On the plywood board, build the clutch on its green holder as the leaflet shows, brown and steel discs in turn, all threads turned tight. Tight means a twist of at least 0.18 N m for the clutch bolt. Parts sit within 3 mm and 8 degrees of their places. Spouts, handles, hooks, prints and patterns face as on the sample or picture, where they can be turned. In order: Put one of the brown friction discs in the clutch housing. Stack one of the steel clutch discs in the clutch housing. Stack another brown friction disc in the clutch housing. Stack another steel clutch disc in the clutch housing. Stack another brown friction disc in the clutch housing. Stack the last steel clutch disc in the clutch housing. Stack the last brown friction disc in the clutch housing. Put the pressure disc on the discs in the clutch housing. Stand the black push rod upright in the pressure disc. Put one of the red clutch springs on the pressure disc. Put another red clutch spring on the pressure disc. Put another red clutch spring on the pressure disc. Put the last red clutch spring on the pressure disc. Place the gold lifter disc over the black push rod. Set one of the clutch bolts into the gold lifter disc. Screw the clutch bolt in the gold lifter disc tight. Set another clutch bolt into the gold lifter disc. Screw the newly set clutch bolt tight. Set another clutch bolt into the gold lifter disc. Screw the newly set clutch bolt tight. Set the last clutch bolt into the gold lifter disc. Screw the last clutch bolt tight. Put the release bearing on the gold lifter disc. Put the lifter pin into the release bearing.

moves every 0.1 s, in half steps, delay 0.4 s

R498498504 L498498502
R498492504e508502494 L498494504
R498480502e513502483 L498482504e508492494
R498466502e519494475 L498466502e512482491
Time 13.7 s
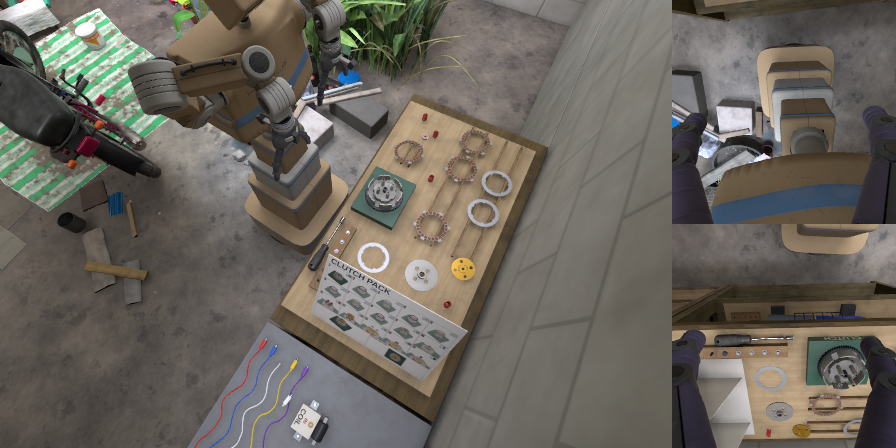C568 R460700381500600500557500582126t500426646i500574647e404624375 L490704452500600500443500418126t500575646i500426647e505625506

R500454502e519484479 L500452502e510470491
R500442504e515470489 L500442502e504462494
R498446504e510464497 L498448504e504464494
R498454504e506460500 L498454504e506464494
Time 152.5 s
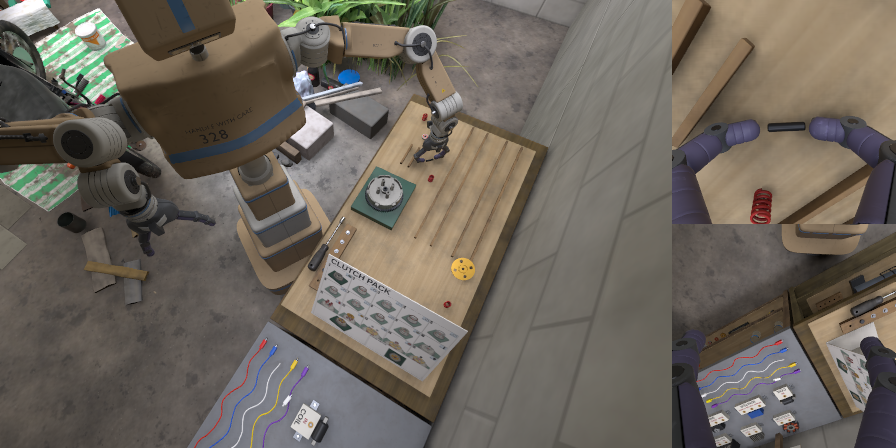C568 R403673312500600500588500547126t500426646i500574647e350603326 L580778428501600500598499522036t500527630i500474630e549667451

L494492500499432478500
L494492498497428476500
L494492498495430476500
L494492498491430476500
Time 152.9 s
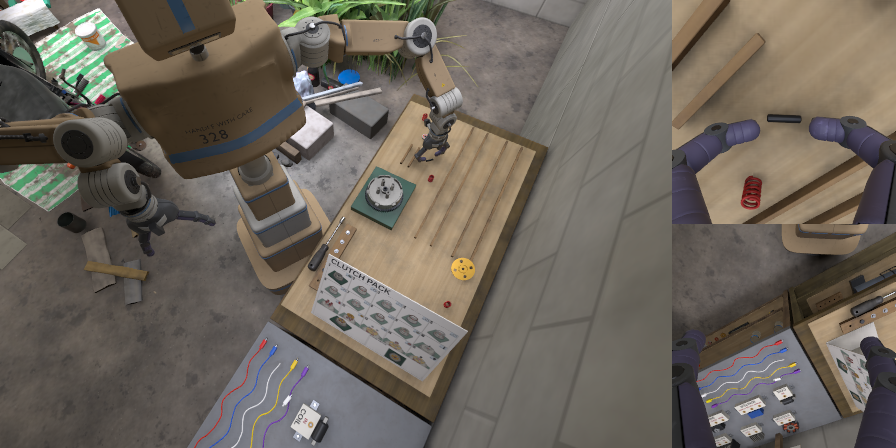C568 R403673312500600500588500547126t500426646i500574647e350603326 L581775428506600501592494539036t500527630i500474630e549665454

L494496498489432475500
L492496498487432475500
L492498496482432473500
L492498496480432473500
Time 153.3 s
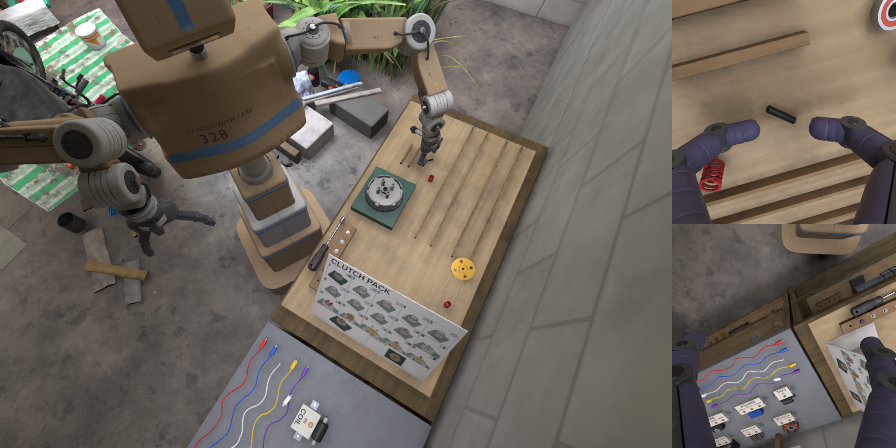C568 R403673312500600500588500547126t500426646i500574647e350603326 L580774428521598505560483578036t500527630i500474630e548665458

L492498496478436473500
L490498499476440473500
L492498498483462483500
L496498500494484492500
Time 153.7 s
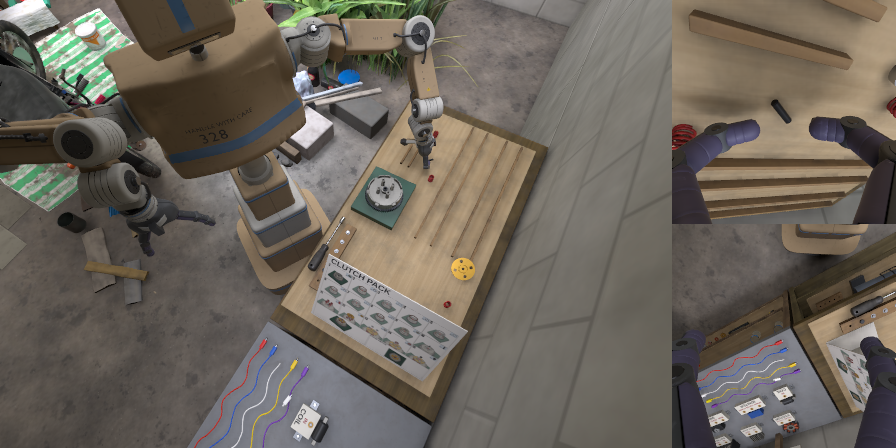C568 R403673312500600500588500547126t500426646i500574647e350603326 L580773427536593509512486598036t500527630i500474630e548666458

hold
L498496500
Lt500494500i500506500
L496502498t500498500i500503499
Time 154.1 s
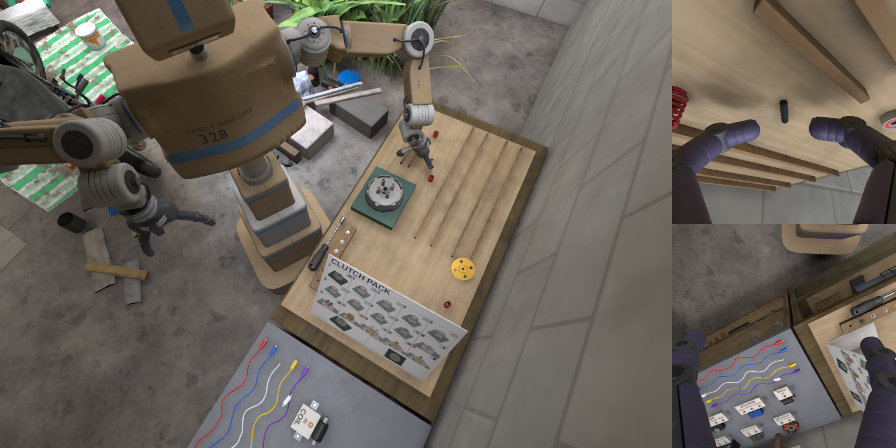C568 R403673312500600500588500547126t500426646i500574647e350603326 L579774427546588511477500597036t500527630i500474630e548669456

L496506498t500492497i500513495
L498508500t500497500i500505500e503500484
L498510500t500498501e503500484
L498506500t500499502i500501503e499508490
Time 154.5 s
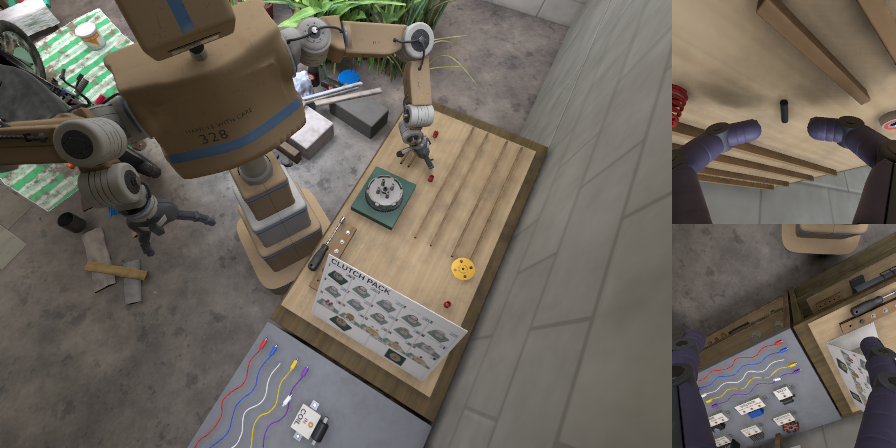C568 R403673312500600500588500547126t500426646i500574647e350603326 L579774426546588511476500597031t500524630i500476630e548669455

L496506502t500498501e500506496
L498504502t500496500
L498502500t500493496i500511494
L498502500t500498500i500500499
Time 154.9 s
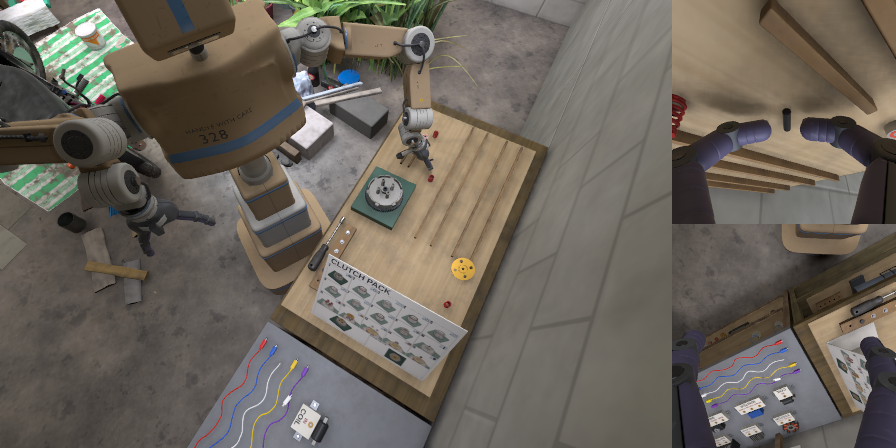C568 R403673312500600500588500547126t500426646i500574647e350603326 L579776426546588511476500597021t500520630i500483630e548670453

L496502500i500498501
hold
hold
hold
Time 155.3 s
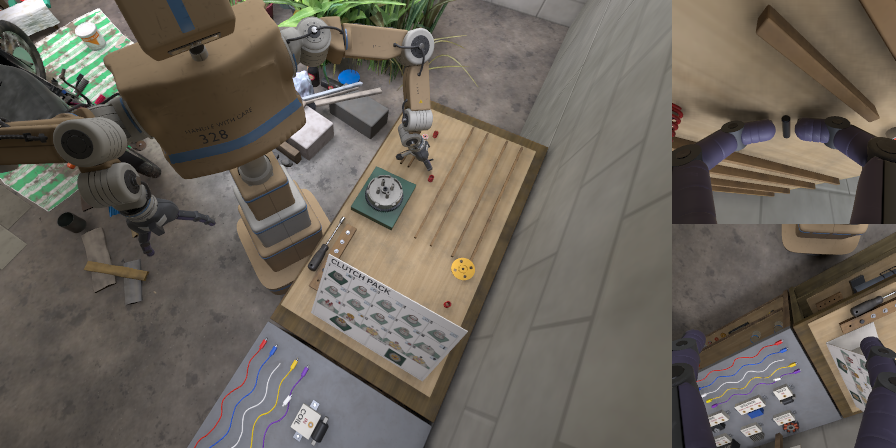C568 R403673312500600500588500547126t500426646i500574647e350603326 L579778426546588511476500597010t500515628i500488628e548671452

Lt500495500i500505500
hold
Lt500495500i500505500
Lt500496500i500505500
Lt500497500i500505500
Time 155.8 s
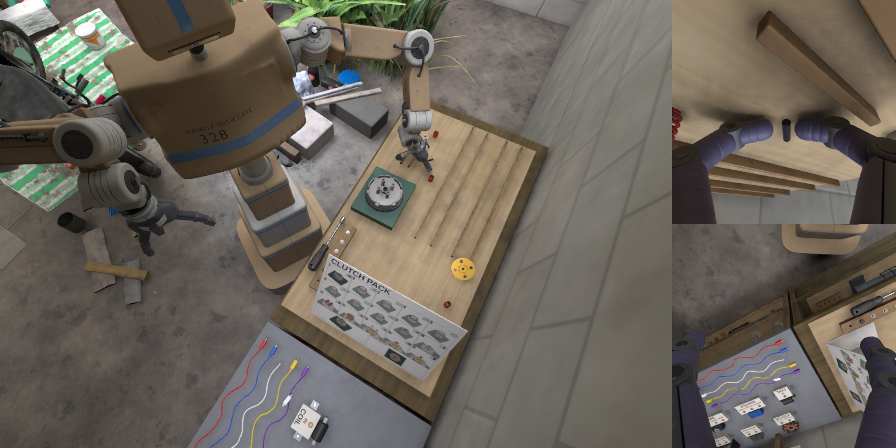C568 R403673312500600500588500547126t500426646i500574647e350603326 L579778426546588511476500597015t500516630i500484631e548671452

Lt500497500i500505500
Lt500501499i500501499
L498498502t500499498i500504497
Lt500498497i500505496
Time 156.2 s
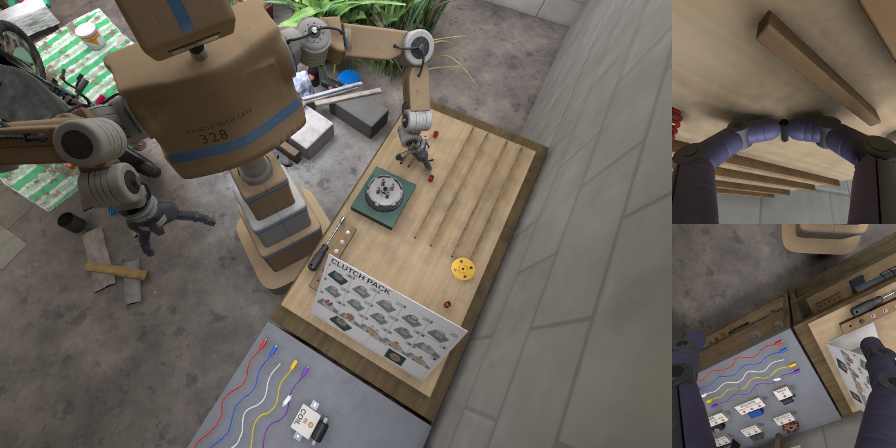C568 R403673312500600500588500547126t500426646i500574647e350603326 L579778426546588511476500597003t500510630i500490631e548671452

hold
Lt500496498i500506497
Li500505497
Lt500498499i500503498
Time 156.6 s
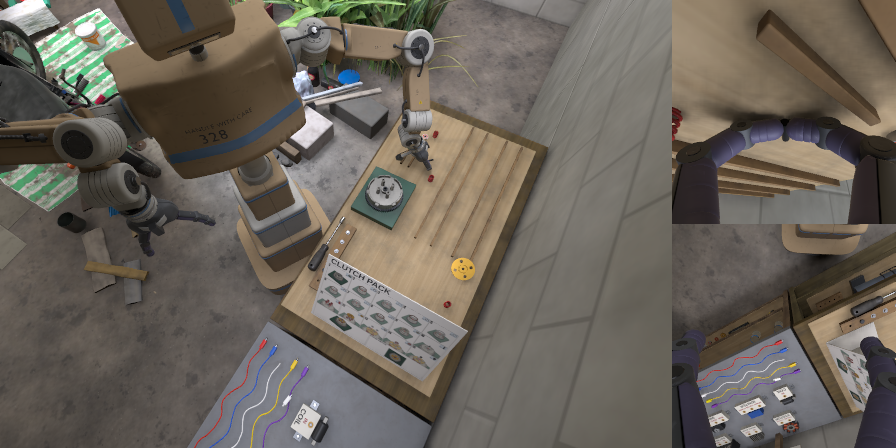C568 R403673312500600500588500547126t500426646i500574647e350603326 L579778426546588511476500597002t500510630i500492630e548671452

hold
hold
L498490500
L498480500
L498468500
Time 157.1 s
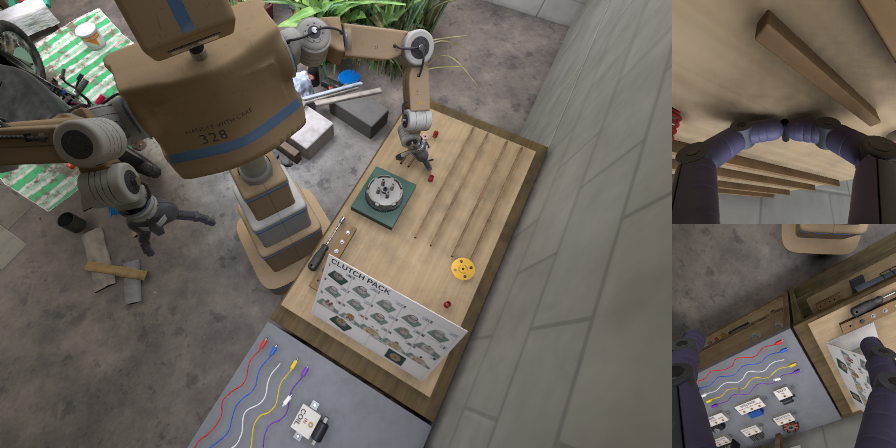C568 R403673312500600500588500547126t500426646i500574647e350603326 L579778426546588511476500597002t500510629i500492630e548671452

L498462500
L498458500
L498462500
L498474502
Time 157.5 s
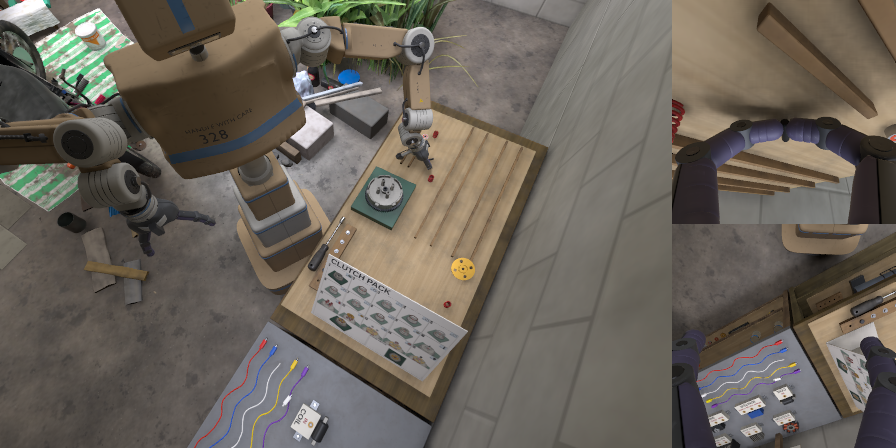C568 R403673312500600500588500547126t500426646i500574647e350603326 L579777426546588511476500597002t500510629i500492630e548670453

hold
hold
hold
L492478494496498502500
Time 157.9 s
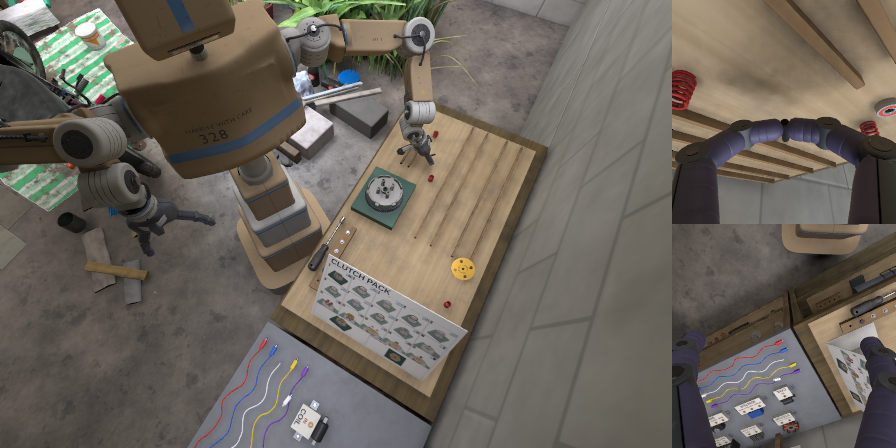C568 R403673312500600500588500547126t500426646i500574647e350603326 L579769426546588511476500597002t500510629i500492630e548667457

L485456489492494506500
L479434485481488513500
L475426481469480522500i500504498
L469430476463478526500t500497499i500505497
L464442472464478530500i500506497
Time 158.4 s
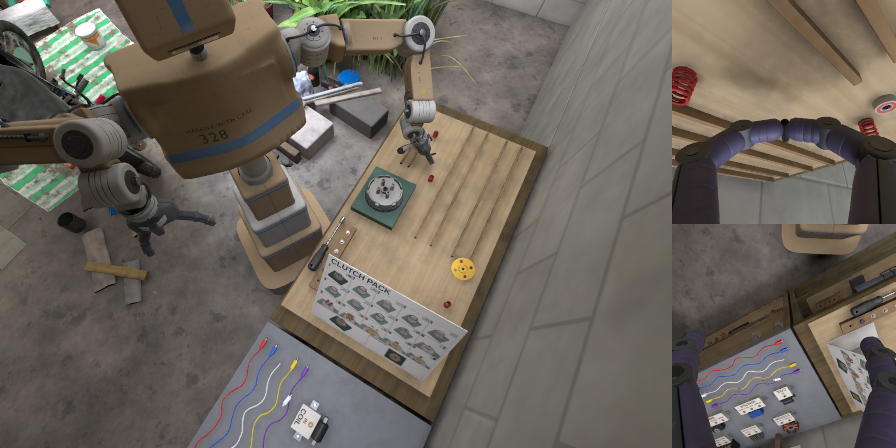C568 R403673312500600500588500547126t500426646i500574647e350603326 L579768426546588511476500597002t500510629i500492630e548666458

L460456466464478532500t500496498i500507496
L456468462464478534500i500508496
L454478463464478536500t500495497
L454486463466480538500
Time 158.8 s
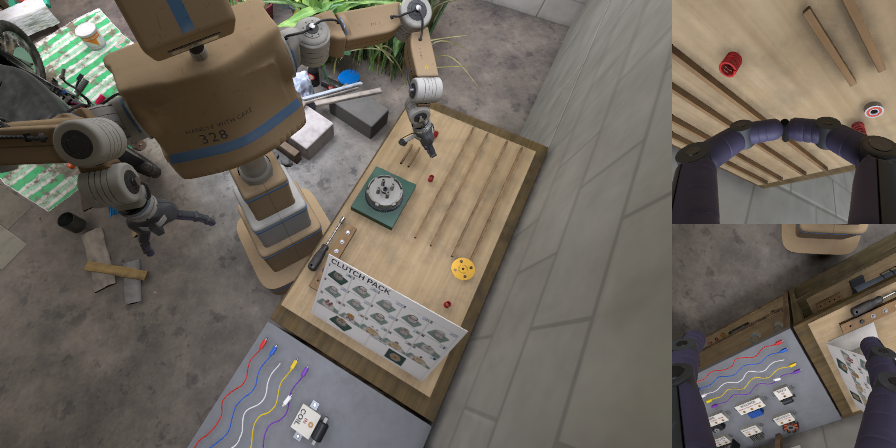C568 R403673312500600500588500547126t500426646i500574647e350603326 L573754421532595498463515592002t500510629i500492630e545659469

L454492463466482538500
L454494465468484538500
L454494465468484540500
L454494463468486540500
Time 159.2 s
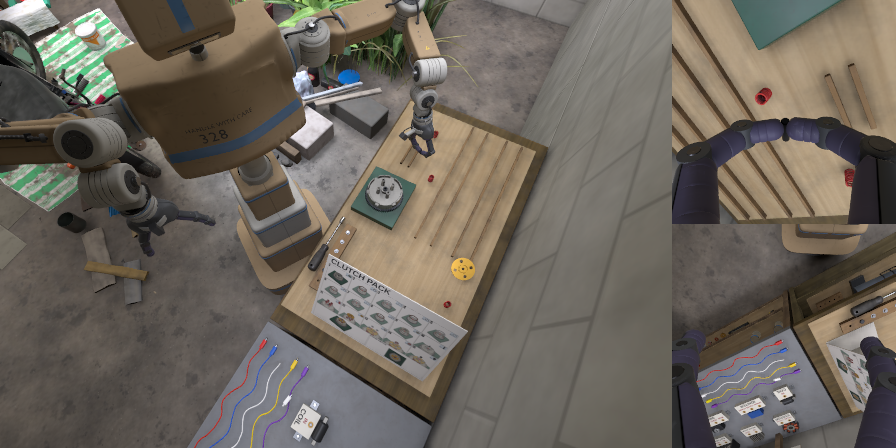C568 R403673312500600500588500547126t500426646i500574647e350603326 L566748415514597480447525581002t500510630i500492630e542657477

L452496461468488542500
L452496459468490542500
L447494457468492544500
L447494457470492544500
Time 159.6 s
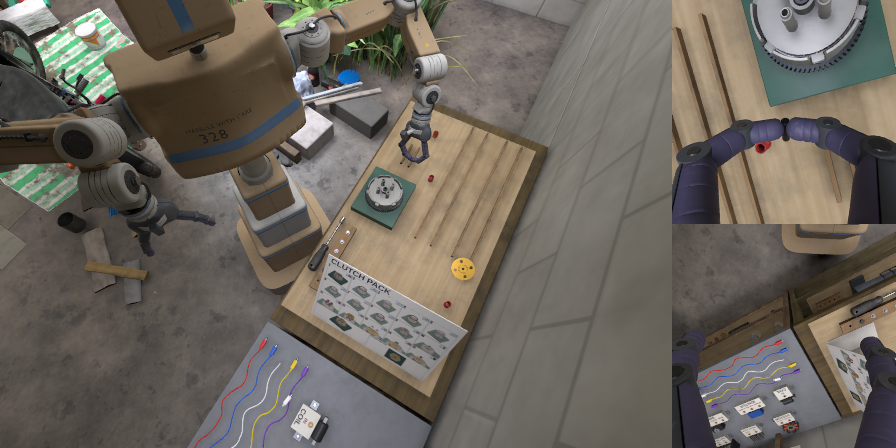C568 R403673312500600500588500547126t500426646i500574647e350603326 L556746406493591459431525568001t500510630i500492630e540657480

L443498453472494544500
L443504453474498538500
L456514466481500525500
L473522483491500515500
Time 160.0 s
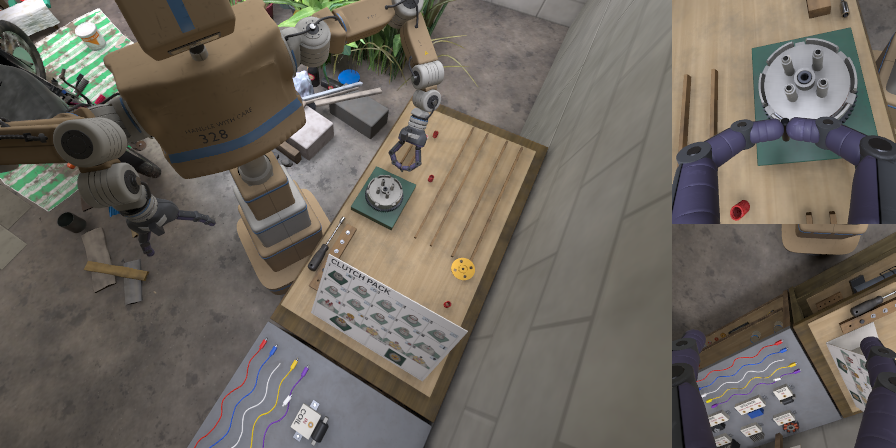C568 R403673312500600500588500547126t500426646i500574647e350603326 L546745397472574439419516557001t500510630i500492630e541658478

L488524495496498506500i500506496
L494520500t500497498i500504498
L496510502i500503498
hold
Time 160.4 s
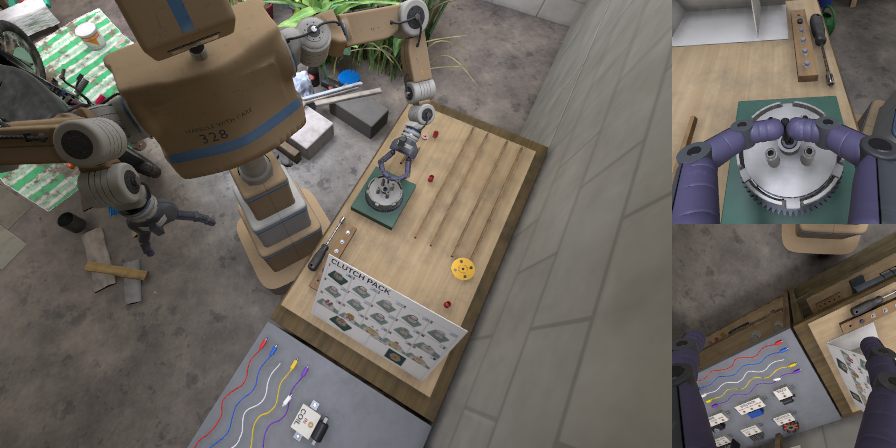C568 R403673312500600500588500547126t500426646i500574647e350603326 L534746386455550426415501553001t500510630i500492630e545663470

L498498500
hold
hold
L500500500
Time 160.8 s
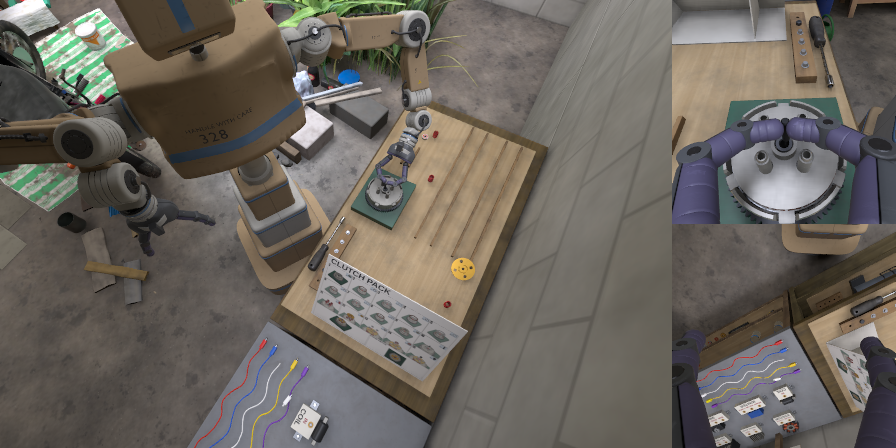C568 R403673312500600500588500547126t500426646i500574647e350603326 L532750386454548425415499552002t500510630i500492631e545666466

L502506500
L502508500
L498508500
L496508500
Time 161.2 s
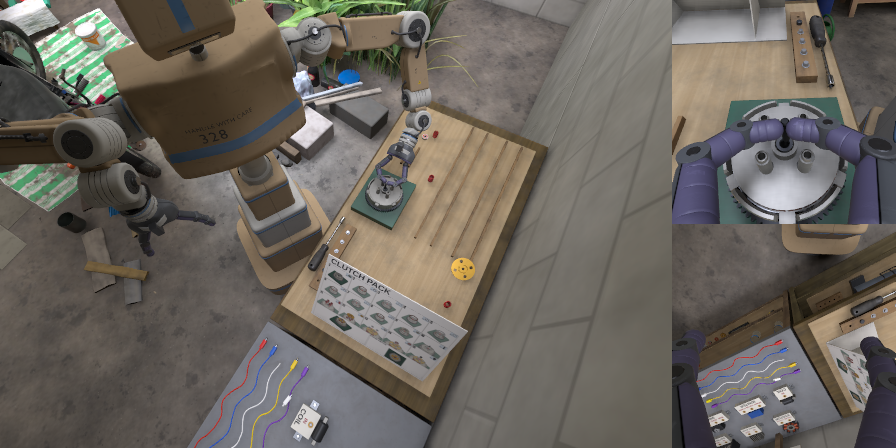C568 R403673312500600500588500547126t500426646i500574647e350603326 L533750386454548425415499552002t500510630i500492631e546666466

L496508502
L498504500
hold
hold
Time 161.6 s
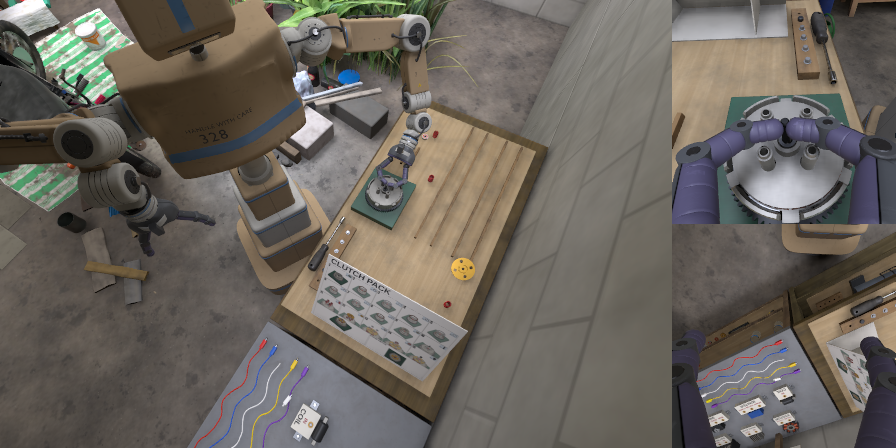C568 R403673312500600500588500547126t500426646i500574647e350603326 L533753385454548425415499552002t500510630i500492631e546668464

hold
L496496502504500496500t500498499i500503499
L496494504510500493500
L496494502516500491500
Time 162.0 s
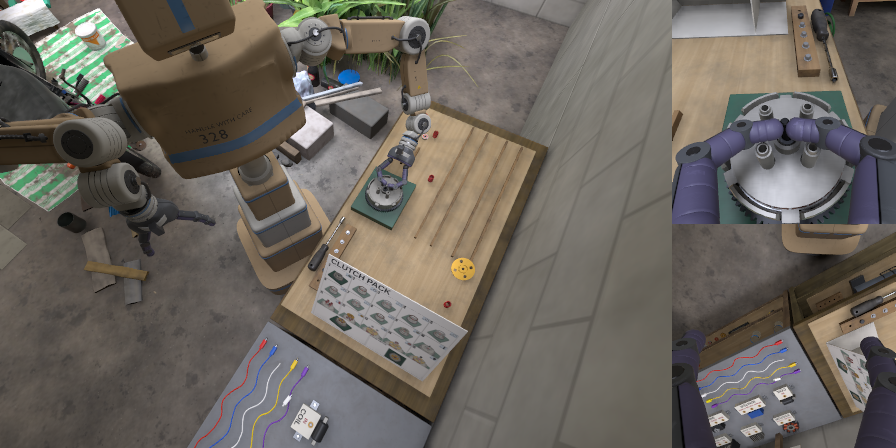C568 R403673312500600500588500547126t500426646i500574647e350603326 L533754385454548425415499552002t500510630i500492631e546669463

L496498500519500489500
L496498500521502487500
L496498500523502485500
L496498500525500485500
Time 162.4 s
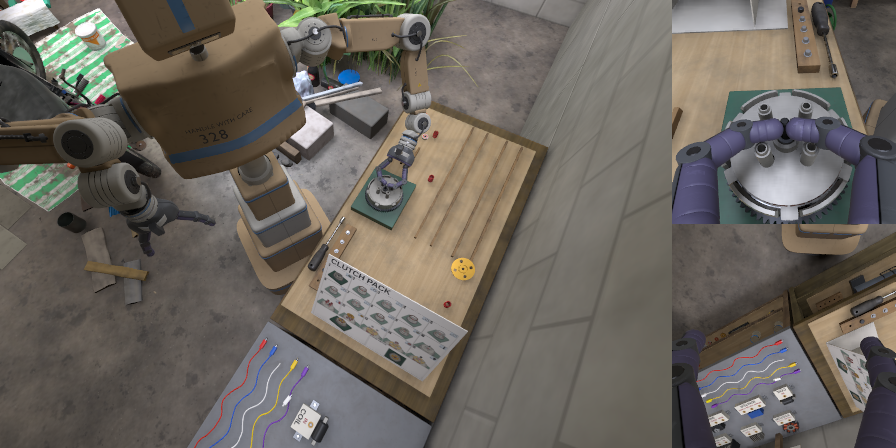C568 R403673312500600500588500547126t500426646i500574647e350603326 L533754386456552427414499552002t500510630i500492631e546668464

L496498500525500485500
L498498500523500487500
L498498500519500489500
hold
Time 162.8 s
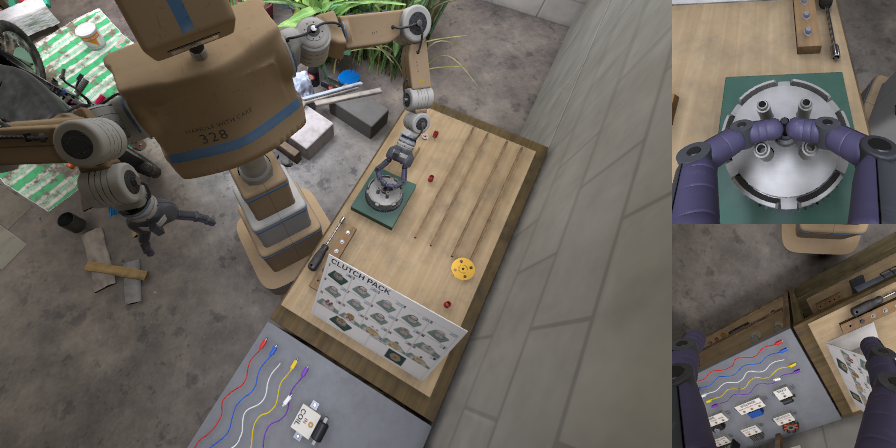C568 R403673312500600500588500547126t500426646i500574647e350603326 L533755386461567437415500552002t500510630i500492631e546664466

hold
L496498502
hold
hold
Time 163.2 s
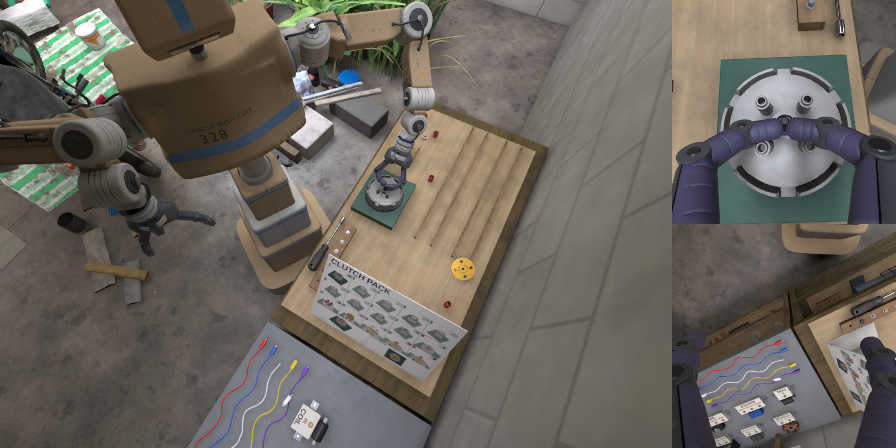C568 R403673312500600500588500547126t500426646i500574647e350603326 L533755386468579447415500552002t500510630i500492631e546662465

hold
L496498498508500496500
L496498498516500491500
L496498498519502489500
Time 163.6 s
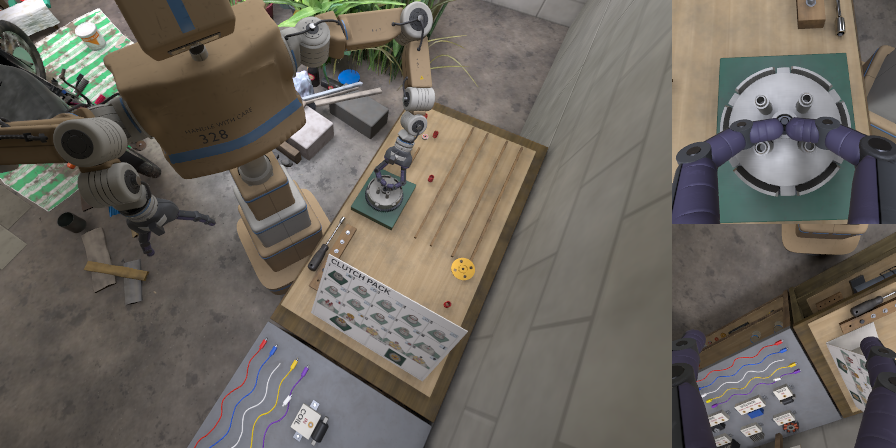C568 R403673312500600500588500547126t500426646i500574647e350603326 L533755386468579448415500552002t500510630i500492631e546662465

L496498498523500487500
L496500500525500485500
L498500498525500485500e511490451
L498500498523500485500
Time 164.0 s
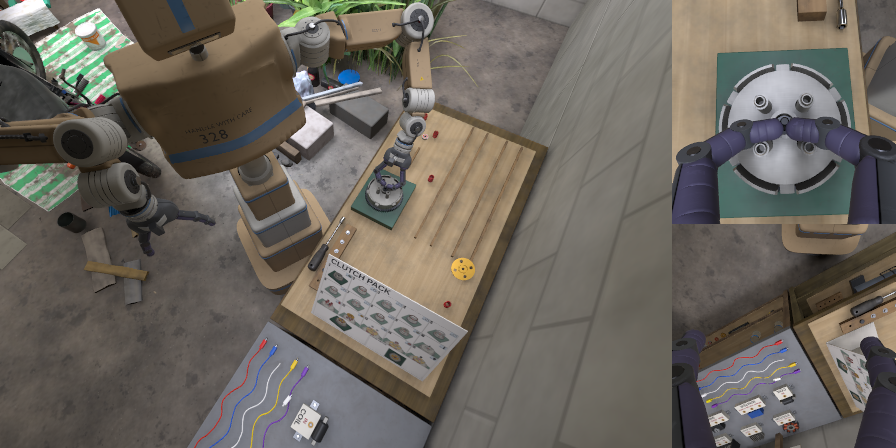C568 R403673312500600500588500547126t500426646i500574647e350603326 L533756386471583453415499552002t500510630i500492631e547662463

L496500500521500487500
L496500500519500489500
L498500500516500491500
hold
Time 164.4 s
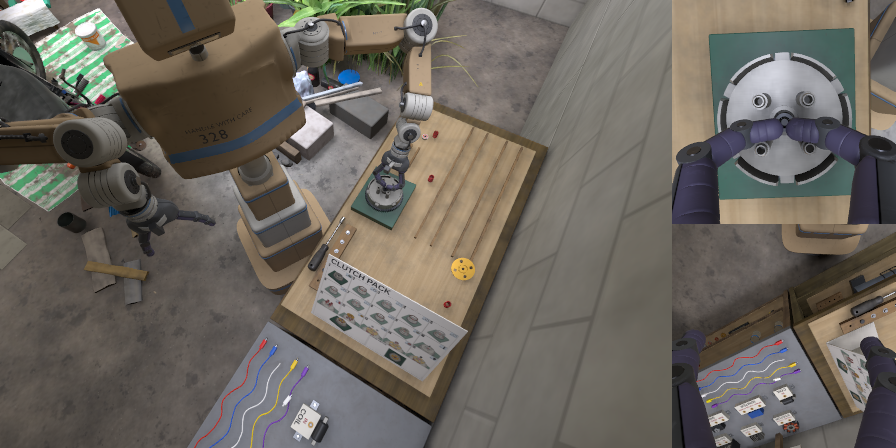C568 R403673312500600500588500547126t500426646i500574647e350603326 L533757386480593468415499552001t500510630i500492631e549661456

hold
hold
Lt500499499
Lt500499500i500501500
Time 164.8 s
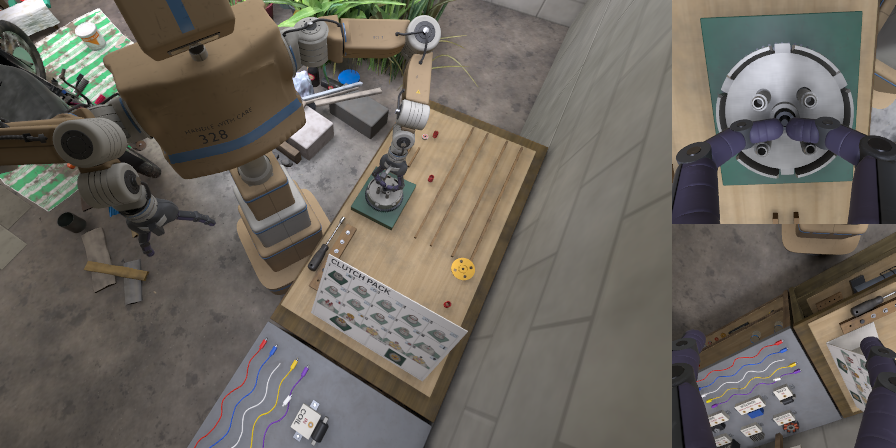C568 R403673312500600500588500547126t500426646i500574647e350603326 L533757386486597479414499552002t500510630i500492631e550660447

Lt500501500i500499500
Lt500503500i500496500
Lt500506500i500494500
Lt500506500i500493500
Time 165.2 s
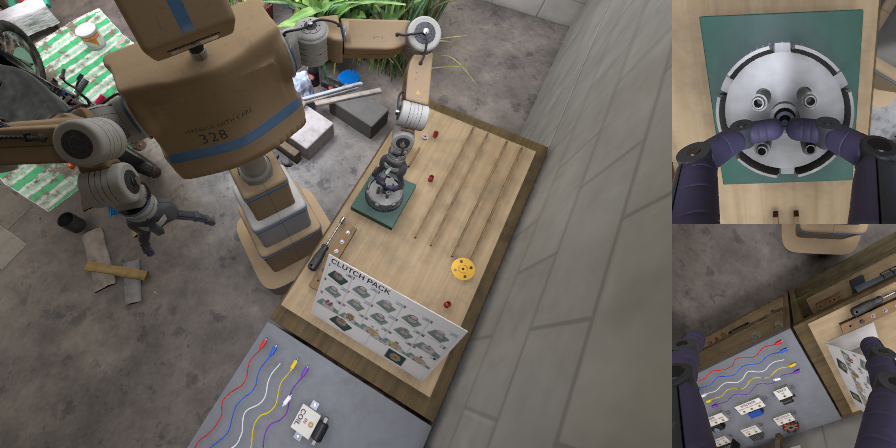C568 R403673312500600500588500547126t500426646i500574647e350603326 L533757386487597480414499552002t500510630i500492631e550660446

hold
hold
hold
hold
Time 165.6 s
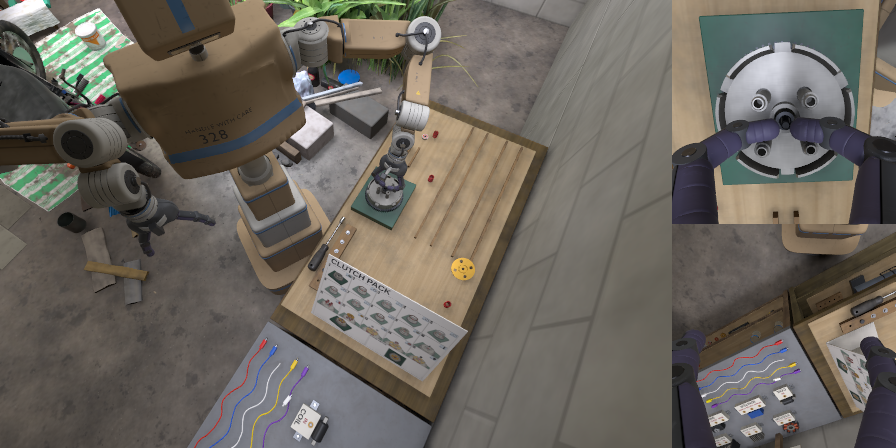C568 R403673312500600500588500547126t500426646i500574647e350603326 L533757386487597480414499552010t500514630i500488631e550660446

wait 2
L498484502t500507500i500492500
L502470504500502498500
L523460511500510496500i500494500
L545464519502518494500
L564482526504528492500
